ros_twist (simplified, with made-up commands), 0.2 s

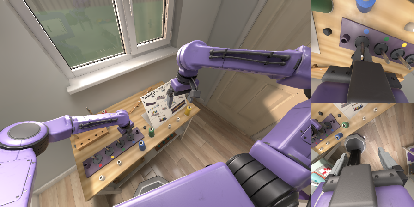R 391 -231 429, 0 0 -100, 0 -100 0, 94. L 487 53 87, 0 0 -100, -47 88 0, 11. Base. Camera 125 -24 784, 62 -20 -76, -31 -95 0

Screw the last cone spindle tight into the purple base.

right_twist: {linear: {x: 0.000, y: 0.000, z: 0.000}, angular: {x: 0.00, y: 0.00, z: 0.00}}
right_gripper: {position: 0.094}
left_twist: {linear: {x: 0.000, y: 0.000, z: 0.000}, angular: {x: 0.00, y: 0.00, z: -2.06}}
left_gripper: {position: 0.000}
cmd_vel: {linear: {x: 0.000, y: 0.000}, angular: {z: 0.00}}
